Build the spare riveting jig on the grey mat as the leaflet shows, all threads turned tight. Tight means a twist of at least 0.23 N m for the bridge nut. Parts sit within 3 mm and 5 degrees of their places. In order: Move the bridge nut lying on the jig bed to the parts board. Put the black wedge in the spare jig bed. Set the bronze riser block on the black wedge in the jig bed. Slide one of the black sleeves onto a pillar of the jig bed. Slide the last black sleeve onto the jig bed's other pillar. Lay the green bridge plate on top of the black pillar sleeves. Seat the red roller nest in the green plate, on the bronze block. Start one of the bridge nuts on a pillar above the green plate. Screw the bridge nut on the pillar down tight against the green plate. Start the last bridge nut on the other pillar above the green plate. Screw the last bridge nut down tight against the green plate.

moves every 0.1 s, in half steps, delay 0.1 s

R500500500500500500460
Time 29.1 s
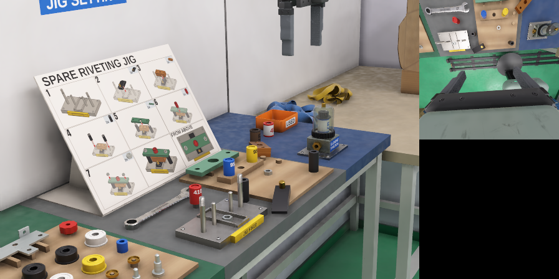C518 R537545538500600500555500583110e626474548

R497506497500494500460
R490514491500488500460
R477532481500474500460
R462550470500456500470
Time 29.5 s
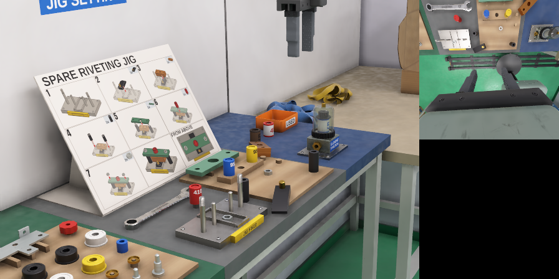C518 R535549536500600500546500589030e623475547

R452562461500444500500
R448568456500438500500
R447572454500436500500
R447572454500436500500
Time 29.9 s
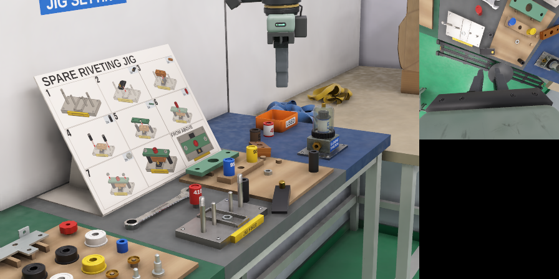C518 R525561528500600500508500600026e613479544

R447572454498436501500
R447572454498436501500
R445572455501436502500
R447572454501436502500
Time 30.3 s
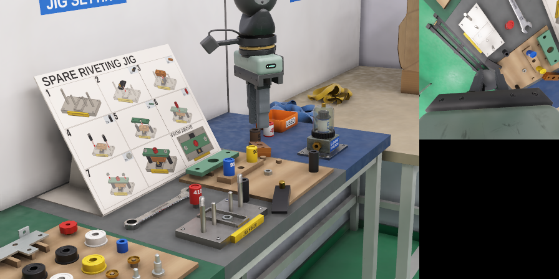C518 R513577518501600500460500592026e597488541

R447572454498436501500
R448574456498438501500
R458576465501448502500
R472578474501464502500
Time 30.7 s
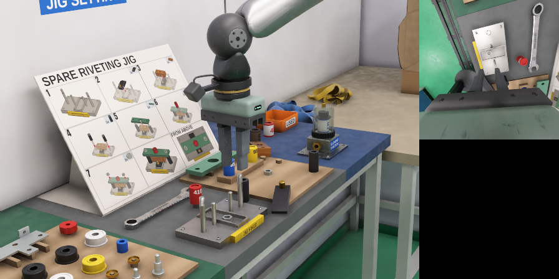C518 R502594508501600500422500563026e583502538

R485566484498482501500
R494544496500494500500
R500522500
R500508500
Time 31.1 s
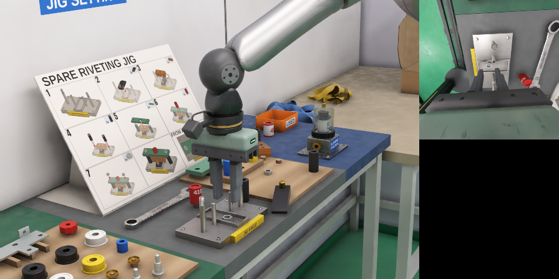C518 R499606506500600500415500552026e576510536

hold
hold
hold
R500512500
R501526502498498501500
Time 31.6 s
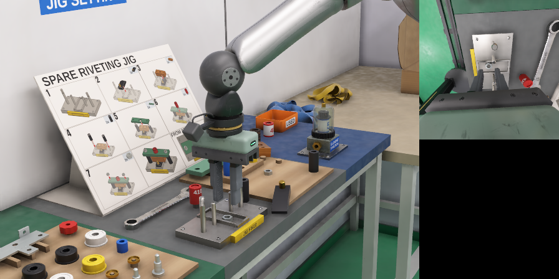C518 R499607506500600500415500553026e575511536

R501534502
R503536501
R500528500
R500516500
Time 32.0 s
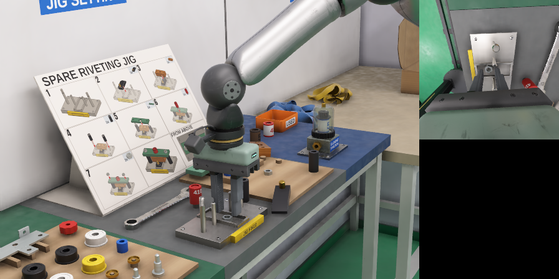C518 R499614506500600499415500552026e574513536

hold
hold
R500500500500500500474
hold
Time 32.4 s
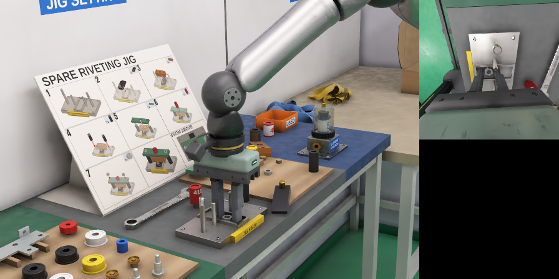C518 R499616506500600499415500552026e573514536

hold
hold
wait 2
R500488500
R500472500
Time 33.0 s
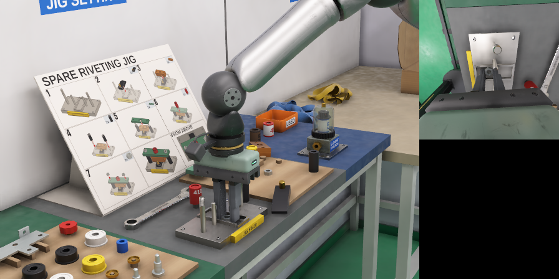C518 R499615506500600499415500552016e573514536

R501448504
R504428509500498500500
R511418522500496500500
R517422536500494500500
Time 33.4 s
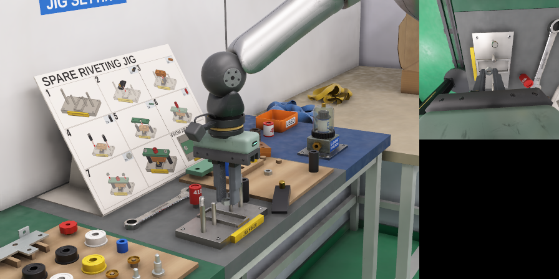C518 R500605507500600499414500551016e576509538

R525442552500492500500
R530468563500490500500
R536498574499488498500
R539520581501488497500e527472534
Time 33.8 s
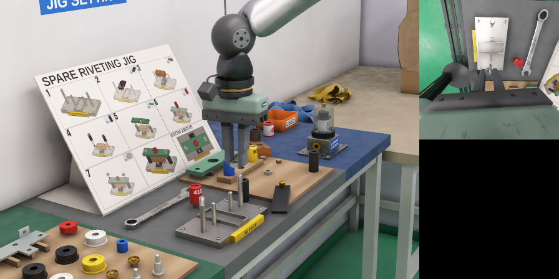C518 R506592520499600499411500545016e586497547

R538534584500488500500
R538540579500488500500
R537546580500488500500
R534552573500488500500
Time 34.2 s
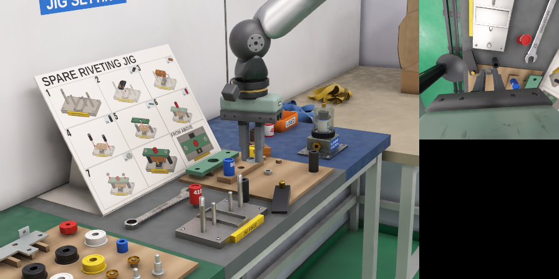C518 R513599536500600499407500538016e589494553

R528560558502490499500
R520564539502494499500
R510552520
R503532507
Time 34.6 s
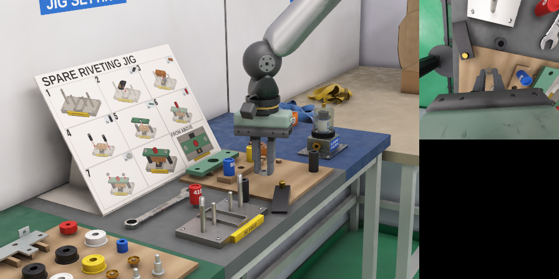C518 R520612548500600500405500531016e588495559

R501520502
R500512500
R500506500
hold
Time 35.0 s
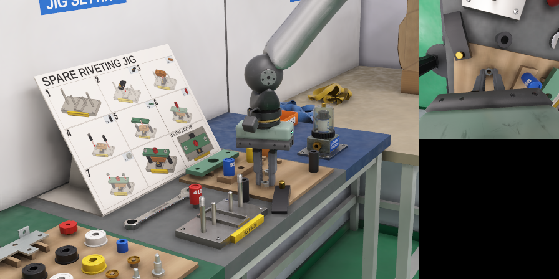C518 R520617549500600500405500531016e586497560

R500502500
hold
hold
R500502500500500500514
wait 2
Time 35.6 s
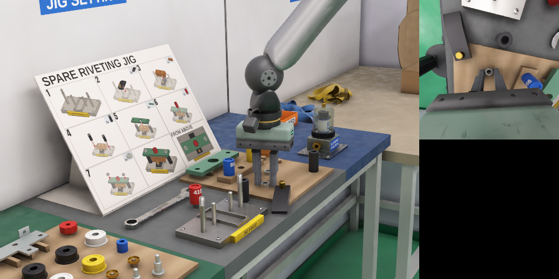C518 R520617549500600500405500531030e586497560

hold
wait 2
R499488498
R501470497
R504448490502498499500
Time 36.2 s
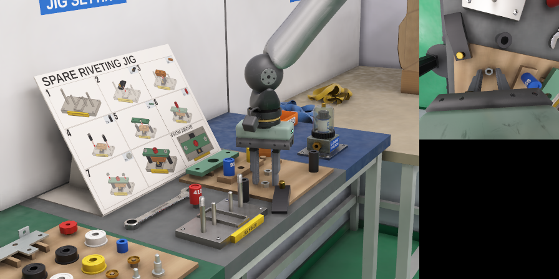C518 R520615549500600500405500531030e586497560

R508436477505496496500
R513446456510492494500
R517468441513490490517
R520488436515490490500
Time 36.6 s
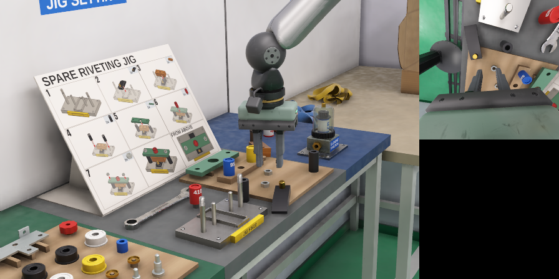C518 R523603540504600507403502526047e592492553

R518502439513490490500
R513512458509494494500
R507516480505496496500
R502512495
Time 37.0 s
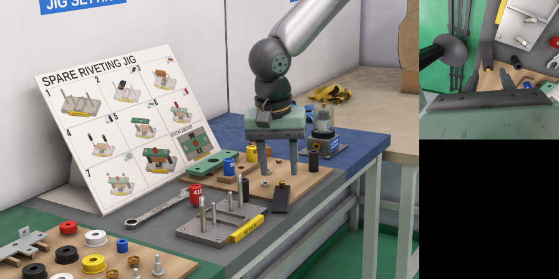C518 R526605531508599514402505521047e590493547

R499504498500500500500
R500500500
hold
hold
R503514501
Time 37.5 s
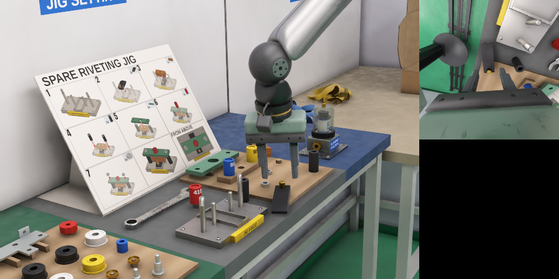C518 R526606531509599514402506521047e589494547

R503528503
R504536505500502500500
R504538505
R503530503
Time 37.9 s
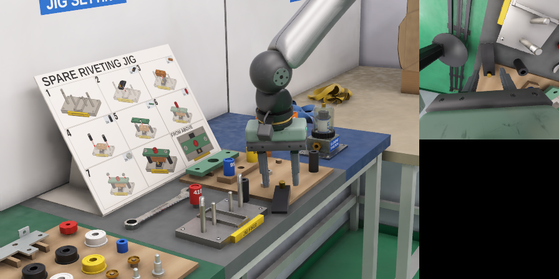C518 R527612532509599514403506522047e586496546

R501516502
R500506500
hold
hold
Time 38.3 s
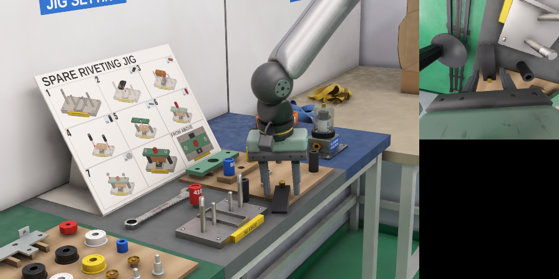C518 R527615532509599514403506522047e586497546

R500500500500500500460
R500500500500500500460
R500500500500500500460
R500500500500500500490
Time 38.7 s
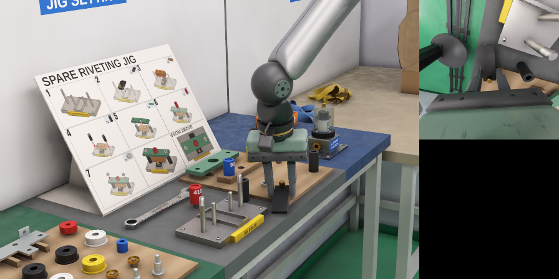C518 R527615532509599514403506522029e586497546

R500500500500500500490
R500500500500500500490
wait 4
R500486500
R500470500
R499444498498504501500
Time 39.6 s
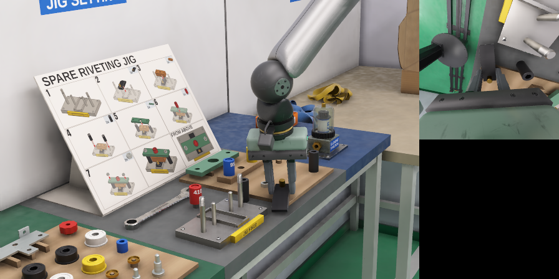C518 R527613532509599514403506522030e586497546

R495424493498510501500
R487422484497530499500
R479434474494552500500
R471450464493570503500
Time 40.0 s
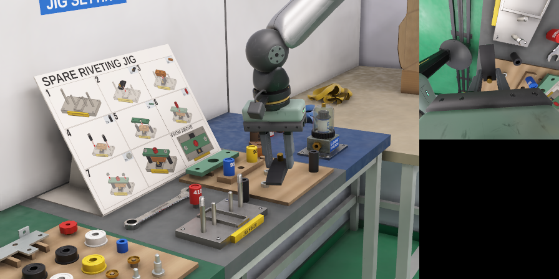C518 R525598529511599511408506538030e591492547

R466464460493578503500e494508479
R463476457493582505500
R461478457492584507500
R461478457492584507500
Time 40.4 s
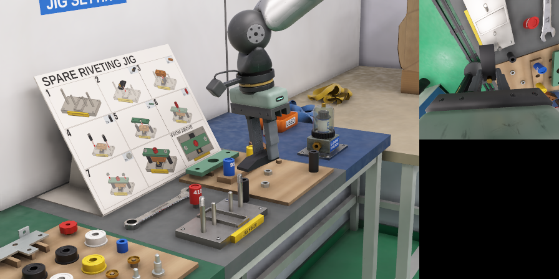C518 R516590519509600497452507587030e590494542

R459480458495584509500
R459484458497584510500
R460486460497584510500
R462500464499582509500
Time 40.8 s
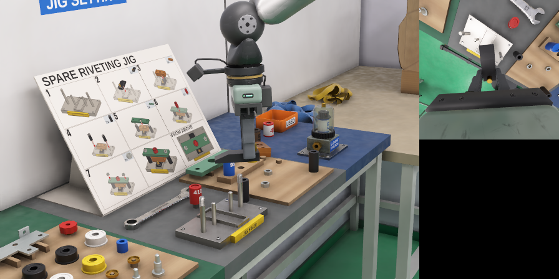C518 R507587510499600491513509599030e590495536

R465518467501576508500
R472542474501556508500
R483562485500536506500
R491578495501518504500
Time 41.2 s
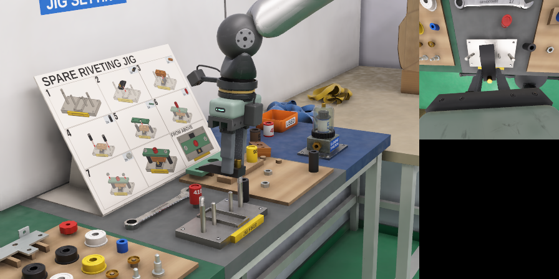C518 R501596505490599494554510584030e587500528

R497582499501506502500
R500562500
R501538502
R503518501
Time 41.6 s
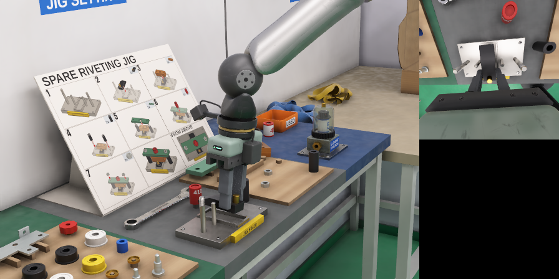C518 R501609504490599495556510582030e583505526

R502506499
hold
R500498500
hold
hold
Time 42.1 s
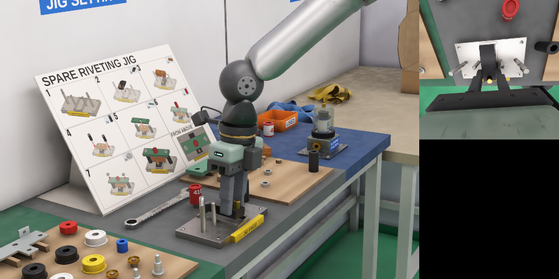C518 R501611504490599495556510582030e582506526

hold
R501500502
R501502502
R501506502
R500506500
R501504502
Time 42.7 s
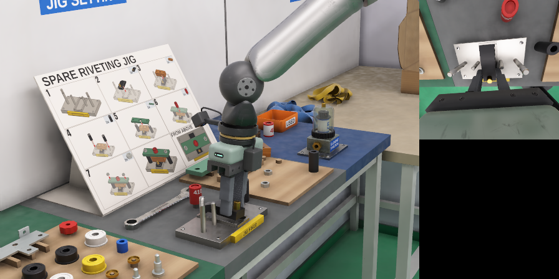C518 R501612505490599495556510582030e582506526

R501500504
R501502504505500496500
R501504502512500493500
R504504499512500493500
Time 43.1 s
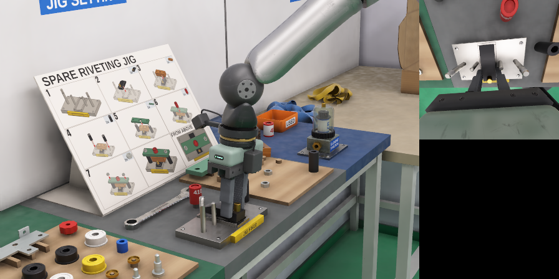C518 R501613505491599496556509582030e582507526

R506502498509500494500
R502502499503500490500
R500506500496500489500
R500504500495500493500
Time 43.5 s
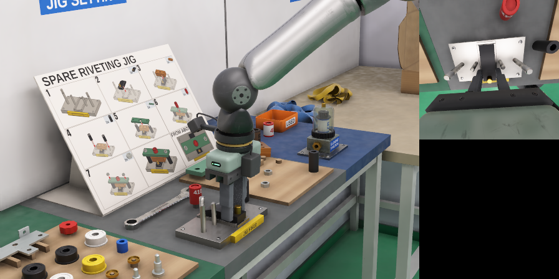C518 R501614505497600502556500583030e580511523

R500500500
hold
hold
R500502500500500500512
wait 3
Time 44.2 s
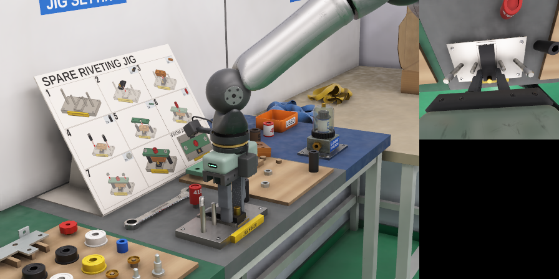C518 R501614505500600500556500583030e578512524

hold
hold
hold
hold
R500486500
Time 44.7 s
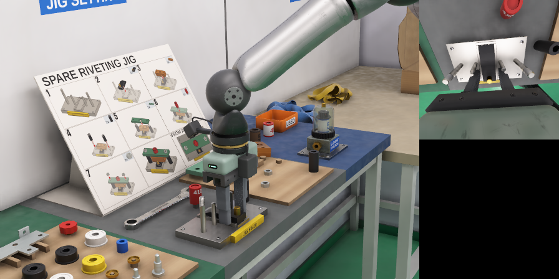C518 R501615505500600500556500583042e578512524

R500470500
R500446500
R501426504500502500500
R504418516500504500500
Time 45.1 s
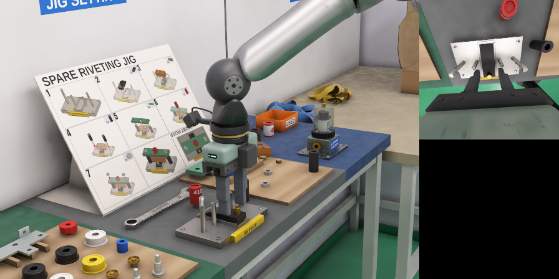C518 R501606505500600500557500582042e582507525

R507428534498508501500
R511448560497514499500
R517468579497518499500
R520490591497520499500e520470533
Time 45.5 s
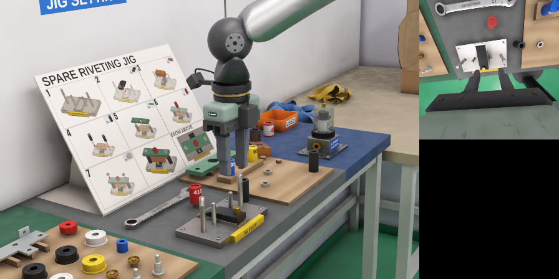C518 R503592512500600499562501579042e586501530

R520504598496522500500
R520512598496522500500
R520516598497522499500
R519518596498522501500
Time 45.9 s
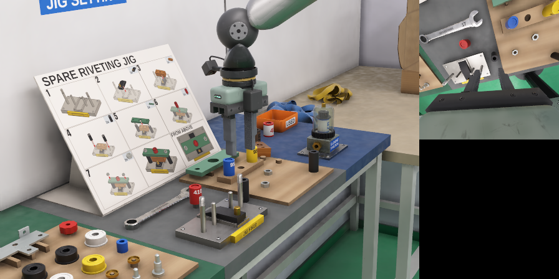C518 R507592533500600496574503568042e589495538

R517518597496522501512
R520518598496522501500
R520520598498522501500
R519518596496524501500
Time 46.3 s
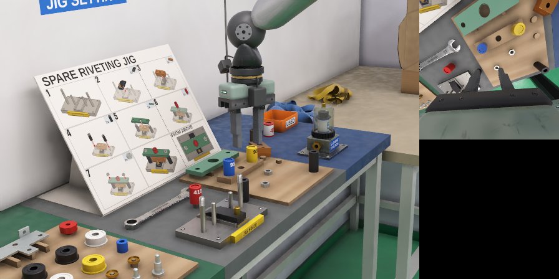C518 R512597557498600494585505552042e590493549

R519518596496522501500
R519518596498522501500
R519518596498522501500
R519518596496522501500
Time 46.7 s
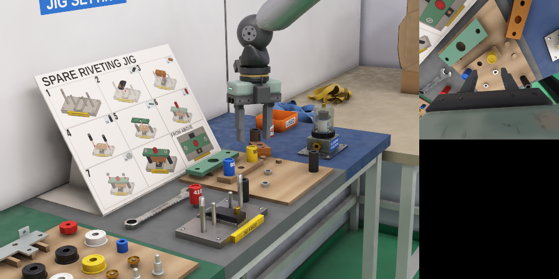C518 R516601579496600492593507536054e590493558

R520518598496522501500
R518518588496520501500
R515516576498518501500
R509518550500512500500
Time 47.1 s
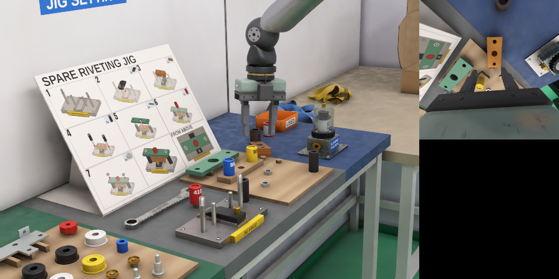C518 R520604597493599490597509523054e589495566

R503520525
R501512508501502502500
R501504502
hold
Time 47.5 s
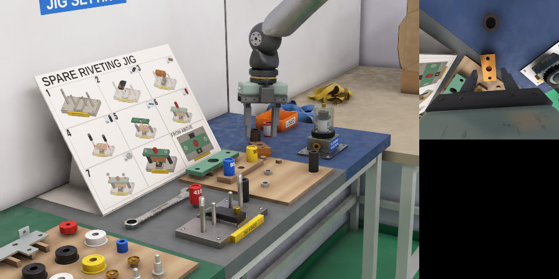C518 R521608604492599490598509517054e588497570

hold
hold
R499508498
R497518497
